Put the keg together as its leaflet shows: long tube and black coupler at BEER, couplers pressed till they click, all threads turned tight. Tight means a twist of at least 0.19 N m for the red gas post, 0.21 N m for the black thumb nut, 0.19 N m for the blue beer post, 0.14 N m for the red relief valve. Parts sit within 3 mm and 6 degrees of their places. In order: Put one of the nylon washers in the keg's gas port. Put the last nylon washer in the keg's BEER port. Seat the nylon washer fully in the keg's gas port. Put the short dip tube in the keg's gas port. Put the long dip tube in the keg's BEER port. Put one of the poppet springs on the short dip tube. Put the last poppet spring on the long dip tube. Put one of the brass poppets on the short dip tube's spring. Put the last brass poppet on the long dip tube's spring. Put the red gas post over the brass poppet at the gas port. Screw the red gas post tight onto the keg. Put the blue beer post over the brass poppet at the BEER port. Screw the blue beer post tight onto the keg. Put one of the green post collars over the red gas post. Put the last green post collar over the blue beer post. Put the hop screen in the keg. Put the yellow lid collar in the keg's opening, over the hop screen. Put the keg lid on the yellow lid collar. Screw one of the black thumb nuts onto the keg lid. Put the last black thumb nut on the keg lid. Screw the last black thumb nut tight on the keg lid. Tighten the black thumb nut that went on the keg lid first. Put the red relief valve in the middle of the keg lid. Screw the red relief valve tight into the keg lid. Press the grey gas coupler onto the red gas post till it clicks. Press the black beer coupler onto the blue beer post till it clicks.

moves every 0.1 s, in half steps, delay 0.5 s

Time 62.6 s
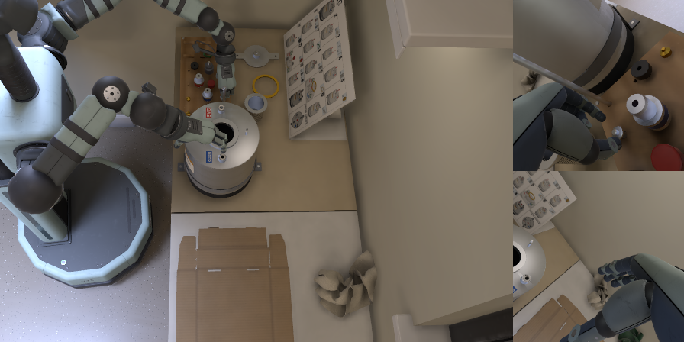C566 R489759379499600500599501514081t513490603i518589604m503590605r489590602e415729337 L503857475500600500479500598015t512480604i513442605m505463562r492466556e438778513

L500524500
L498518500
L498512500
L498506498
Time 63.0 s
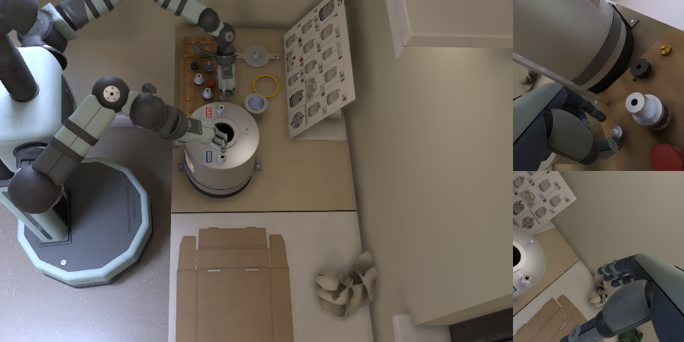C566 R489759379499600500599501514081t513490603i518589604m503590605r489590602e415729337 L504859475500600500478500598015t512480604i513442605m505463562r492466556e439780513

hold
hold
hold
L498500500500502500500t500497500i500502500
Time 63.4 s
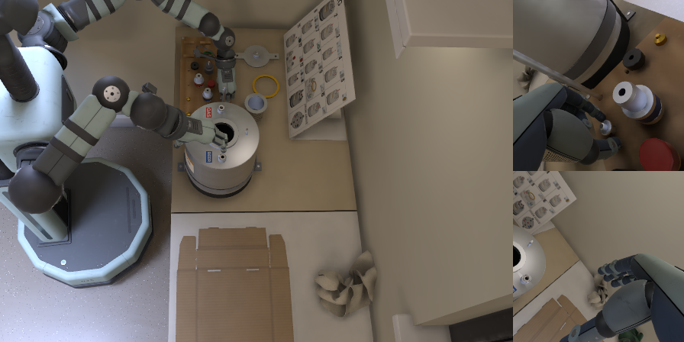C566 R489759379499600500599501514081t513490603i518589604m503590605r489590602e415729337 L504864476500600500478500598015t512480604i513442605m505463562r492466556e439782513

Lt500496500i500504500
L496500501500502500500t500496500
L496500501500504500500t500496500i500504500
Lt500497500i500505500
L498500500500502500500t500497500
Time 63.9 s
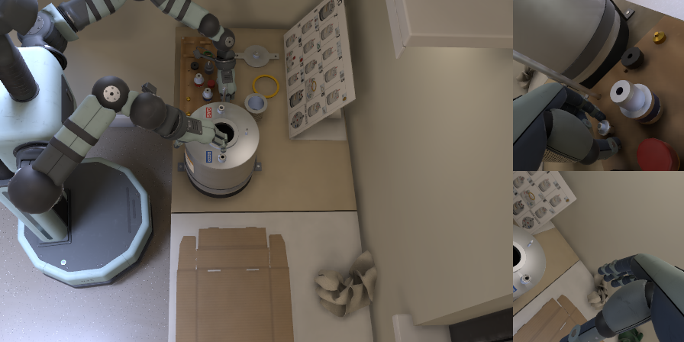C566 R489759379499600500599501514081t513490603i518589604m503590605r489590602e415729337 L504864475500600500479500598014t512479604i513442605m505463562r492466556e440782512

Lt500497500i501505500
L498500500500502500500t500497500i501505500
Lt500497500i501506500
L498500500500502500500t500498500
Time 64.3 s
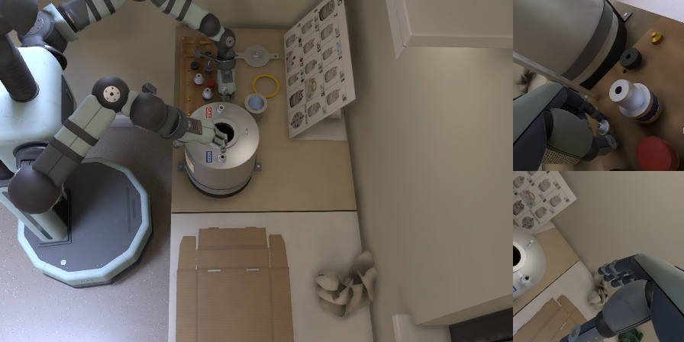C566 R489759379499600500599501514081t513490603i518589604m503590605r489590602e415729337 L504864475500600500481500598008t513474604i513445605m505463562r492466556e440782512

Lt500497499i500505498
L498502500500502500500t501493498i501508497m500500497r500500497
Lt501492497i501507497
Lt501492498i501507498
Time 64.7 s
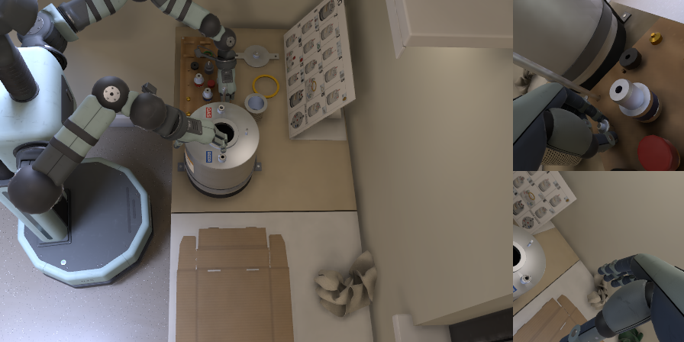C566 R489759379499600500599501514081t513490603i518589604m503590605r489590602e415729337 L504864475500600500482500598004t513472604i513449606m505463562r492466556e440782512

Lm500500497r500500498
Lr500500498
L498498500m500500497r500500498
L498488500
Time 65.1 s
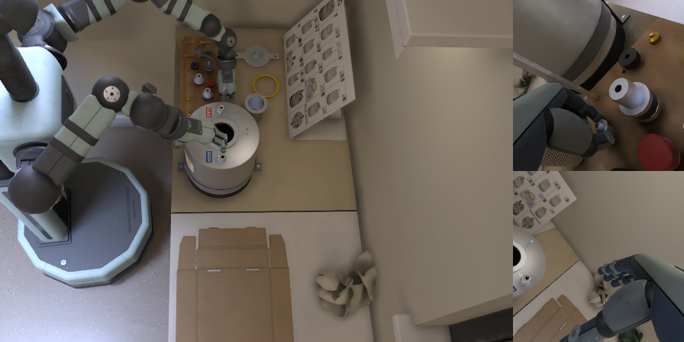C566 R489759379499600500599501514081t513490603i518589604m503590605r489590602e415729337 L504864475500600499483501599000t513470604i513452605m505463560r492466553e440783511

L498476500m500500497r500500498
L498462500
L496452501
L496440501m500500498r500499498
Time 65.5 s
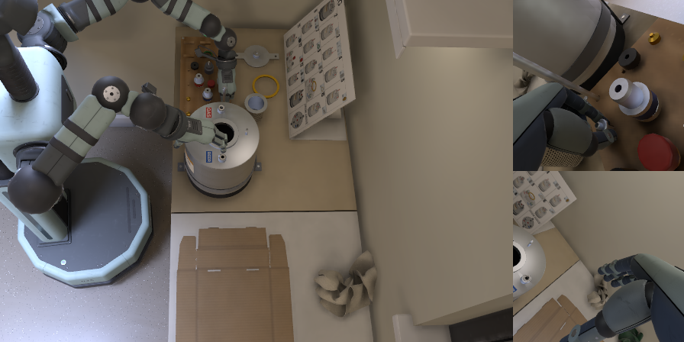C566 R489759379499600500599501514081t513490603i518589604m503590605r489590602e415729337 L504864475500600499483501599000t513470604i513452605m505463557r492466551e440783511

L498432500
L498422498
L498412498
L498402498500498500500m500499499r500499499
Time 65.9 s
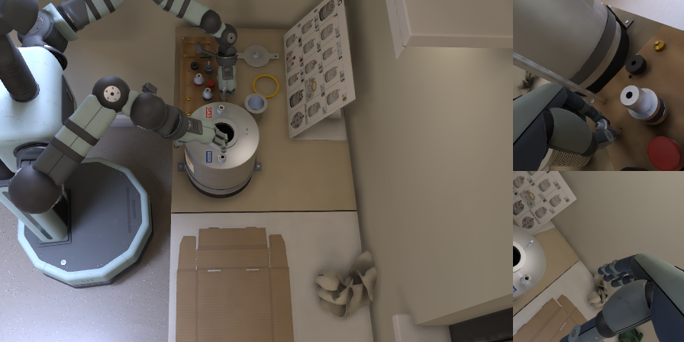C566 R489759379499600500599501514081t513490603i518589604m503590605r489590602e415729337 L504858476500600499483501599000t513469604i513452605m505463555r492466549e440780512

L498398498
L496396493498498498500
L497398486
L497404474498498500500e497470476
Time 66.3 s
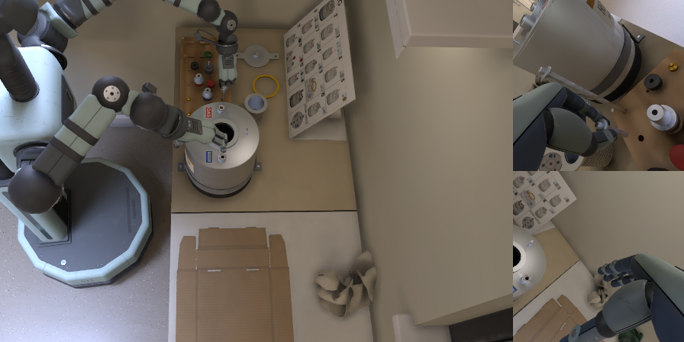C566 R489759379499600500599501514081t513490603i518589604m503590605r489590602e415729337 L504840476500600499483501599000t513469604i513452605m505463553r492465548e436769512

L497410458
L497426437498498500500
L496442419
L495466407498498498500
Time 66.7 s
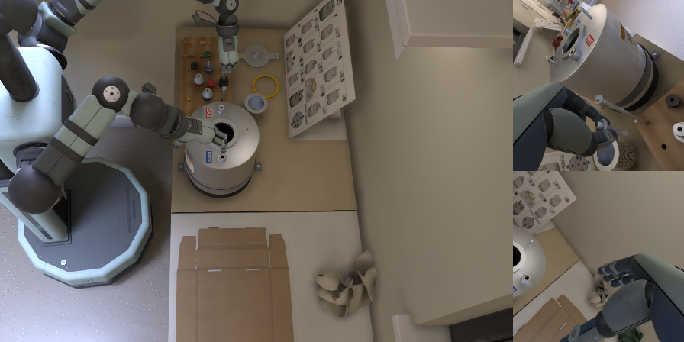C566 R489759379499600500599501514081t513490603i518589604m503590605r489590602e415729337 L504818474501600498482502598000t513469604i513452605m505462553r492464547e431758510

L494484401
L493496407498498500500
L496500419
L497512445
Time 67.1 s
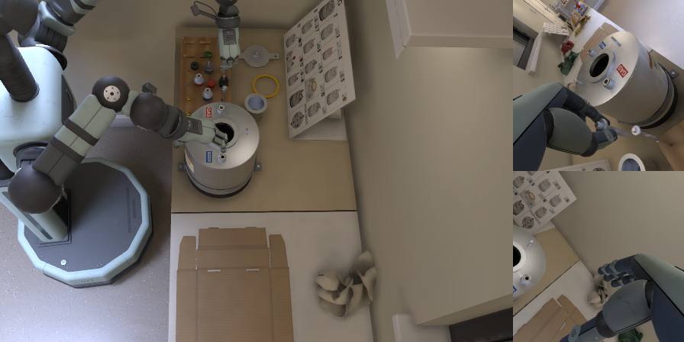C566 R489759379499600500599501514081t513490603i518589604m503590605r489590602e415729337 L503801461500600496480504598000t513469604i513452605m505462553r492464547e432753503

L496520472
L496516491
hold
hold
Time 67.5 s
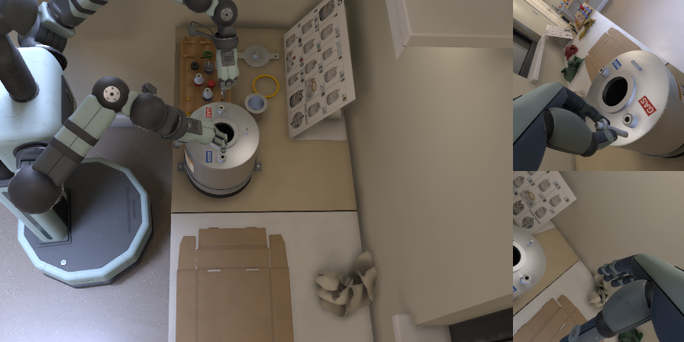C566 R489759379499600500599501514081t513490603i518589604m503590605r489590602e415729337 L503799441500600495479505598000t513469604i513452605m505462553r492464547e435752496

hold
hold
hold
hold
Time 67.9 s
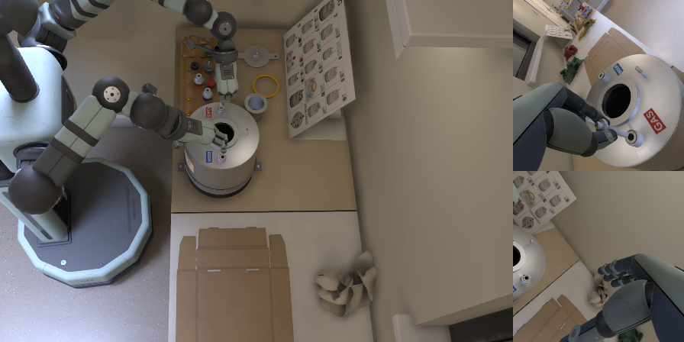C566 R489759379499600500599501514081t513490603i518589604m503590605r489590602e415729337 L503802437501600495479505598000t513469604i513452605m505462553r492464547e436753495

L496500503
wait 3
L498500500500500498500
L496502501
L496504501
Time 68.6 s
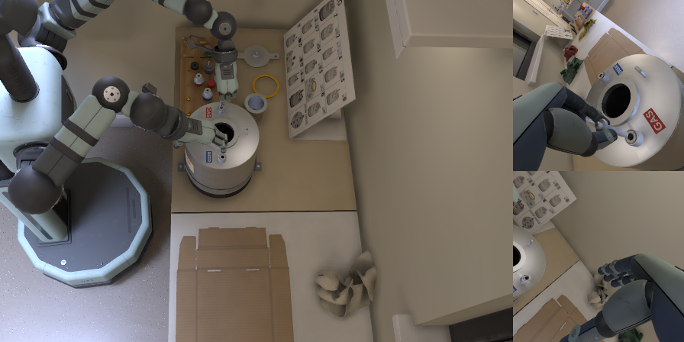C566 R489759379499600500599501514081t513490603i518589604m503590605r489590602e415729337 L503802437501600495479505598000t513469604i513452605m505462553r492464547e436753495

L496506503500500498500
L498506502
L498504500
hold
L496502501
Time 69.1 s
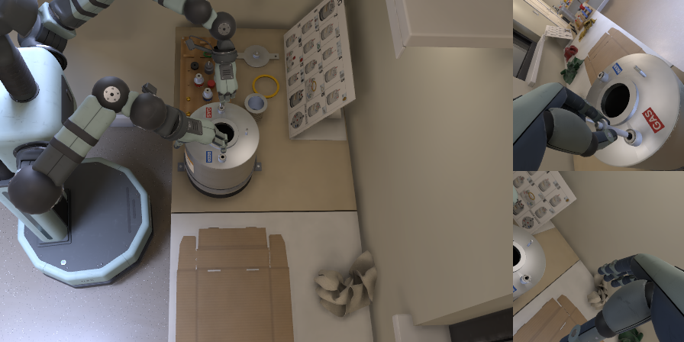C566 R489759379499600500599501514081t513490603i518589604m503590605r489590602e415729337 L503803437501600495479505598000t513469604i513452605m505462553r492464547e436753496

L496504501
hold
L498502500
L498502500
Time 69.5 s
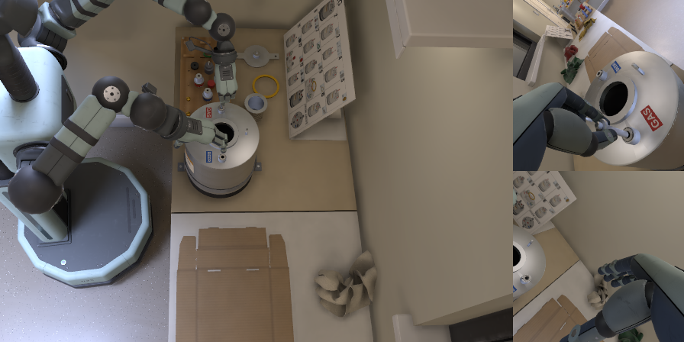C566 R489759379499600500599501514081t513490603i518589604m503590605r489590602e415729337 L503804437502600495479506598000t513469604i513452605m505462553r492464547e436754497

L498504500
L498506500
L496510501
L496510501
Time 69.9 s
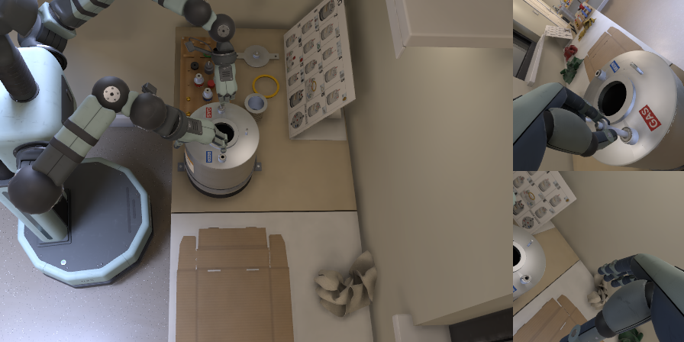C566 R489759379499600500599501514081t513490603i518589604m503590605r489590602e415729337 L503805437502600495479506598000t513469604i513452605m505462553r492464547e436754497

L498510500
L498510500
L498510500
L498510500
